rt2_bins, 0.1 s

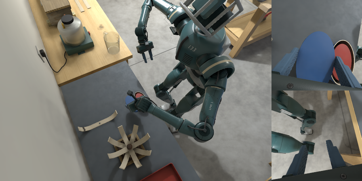R 273 -166 76, -13 55 -83, 97 25 1, 40. L 483 137 88, 16 -55 -82, -96 -29 0, 75. Base. Camera 601 628 1093, -14 -49 -86, -96 29 -1

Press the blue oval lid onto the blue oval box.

0 128 128 128 128 128 128 162 123 125 128 129 128 127 92 128 128 128
